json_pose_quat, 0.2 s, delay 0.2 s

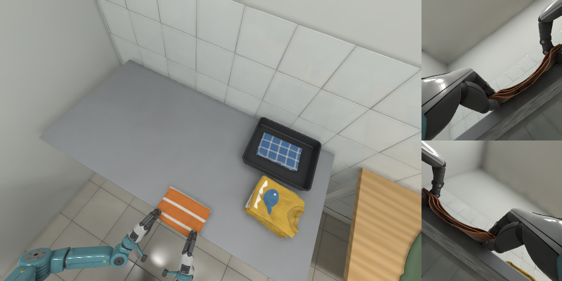R 581 -78 795, 96 20 -21, 20 4 98, 1, tips 15 36 125, 20 52 126, 4 51 126. L 585 95 795, 96 -20 -21, -21 4 -98, 0, tips 15 -35 125, 20 -51 126, 5 -51 127. Base. Camera 555 -103 1692, 45 16 -88, 45 -89 7
{"right": {"position": [0.581, -0.078, 0.795], "rotation": [0.396, 0.489, 0.604, 0.488], "gripper": 0.001, "thumb": [0.015, 0.036, 0.125], "index": [0.020, 0.052, 0.126], "middle": [0.004, 0.051, 0.126]}, "left": {"position": [0.585, 0.095, 0.795], "rotation": [0.396, -0.491, 0.604, -0.487], "gripper": 0.000, "thumb": [0.015, -0.035, 0.125], "index": [0.020, -0.051, 0.126], "middle": [0.005, -0.051, 0.127]}, "base": [0.000, 0.000, 0.000]}

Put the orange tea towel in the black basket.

{"right": {"position": [0.582, -0.078, 0.810], "rotation": [0.377, 0.505, 0.622, 0.465], "gripper": 0.000, "thumb": [0.017, 0.054, 0.119], "index": [0.020, 0.041, 0.122], "middle": [0.005, 0.044, 0.123]}, "left": {"position": [0.585, 0.095, 0.810], "rotation": [0.374, -0.505, 0.625, -0.464], "thumb": [0.017, -0.058, 0.117], "index": [0.020, -0.036, 0.120], "middle": [0.004, -0.042, 0.122]}}
